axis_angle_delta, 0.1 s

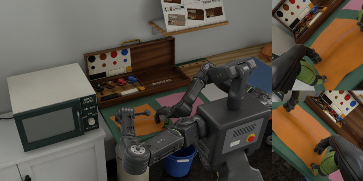R 290 205 19, 14 3 -99, 97 20 15, 33, tips 15 22 124, 24 69 125, 6 69 125, -10 40 66, -21 39 59. L 322 391 38, 10 -2 -100, -97 21 -10, 41, tips 16 -12 126, 23 -69 126, 7 -69 125, -10 -40 66, -21 -39 59. Base. Camera -753 804 1056, 76 -33 -57, -40 -91 0

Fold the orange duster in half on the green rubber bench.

right position: -0.3 0.0 -0.5; rotation: -0.33 0.48 0.81 0.4; gripper: 4.8; thumb: 0.2 -1.5 0.2; index: 0.0 0.0 0.0; middle: 0.0 0.0 0.0; ring: 0.0 0.0 0.0; little: 0.0 0.0 0.0
left position: 3.9 0.6 0.1; rotation: 0.19 0.98 0.00 4.7; gripper: 3.0; thumb: -0.1 -1.1 -0.1; index: 0.0 0.0 0.0; middle: 0.0 0.0 0.0; ring: 0.0 0.0 -0.1; little: 0.0 0.0 0.0
base: 0.0 0.0 0.0
